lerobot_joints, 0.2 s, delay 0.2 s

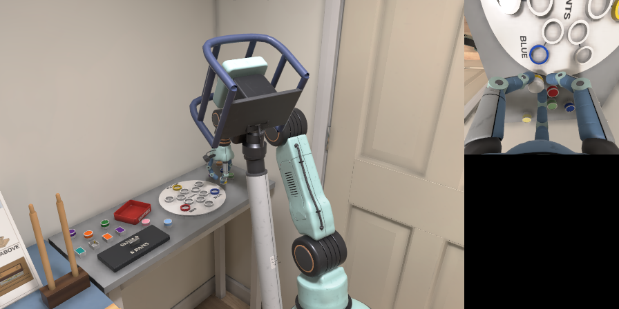R joints -2 10 85 3 68 11, 527 28 59, 5 5 -100, 98 -18 4, 25, tips 0 -22 147, 15 9 145, -19 13 147. Torso joints 16. Base. Camera -656 670 787, 78 -46 -42, -51 -86 0
{"j1.pos": -1.8, "j2.pos": 9.9, "j3.pos": 84.7, "j4.pos": 2.8, "j5.pos": 68.0, "j6.pos": 11.0, "grip.pos": 18, "thumb_x.pos": 0.0, "thumb_y.pos": -22.1, "thumb_z.pos": 146.5, "index_x.pos": 14.5, "index_y.pos": 8.6, "index_z.pos": 144.5, "middle_x.pos": -19.4, "middle_y.pos": 12.8, "middle_z.pos": 146.7, "t1.pos": 16.3, "forward.pos": 0.0, "left.pos": 0.0, "turn_left.pos": 0.0}

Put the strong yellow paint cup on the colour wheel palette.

{"j1.pos": 5.7, "j2.pos": 3.9, "j3.pos": 92.3, "j4.pos": 14.5, "j5.pos": 60.2, "j6.pos": 5.2, "grip.pos": 8, "thumb_x.pos": 0.0, "thumb_y.pos": -18.4, "thumb_z.pos": 145.0, "index_x.pos": 14.9, "index_y.pos": 9.1, "index_z.pos": 145.1, "middle_x.pos": -15.5, "middle_y.pos": 7.8, "middle_z.pos": 144.7, "t1.pos": 16.3, "forward.pos": 0.0, "left.pos": 0.0, "turn_left.pos": 0.0}
